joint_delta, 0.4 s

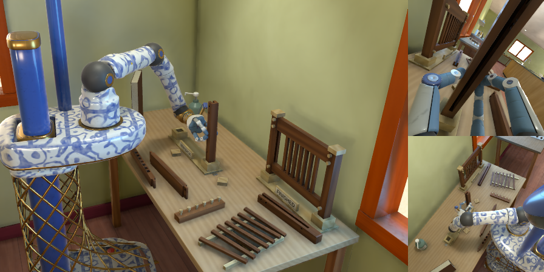R joints -45 83 -13 80 -55 88 -112, 496 33 864, 20 -98 -2, -98 -20 0, 22, tips 0 -30 146, 7 11 141, -7 11 141. Torso joints 592. Base. Camera -57 -1470 1635, 30 85 -44, 95 -32 4

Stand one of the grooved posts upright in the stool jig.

R501523501475501509494485t500521491i496489496m506489494
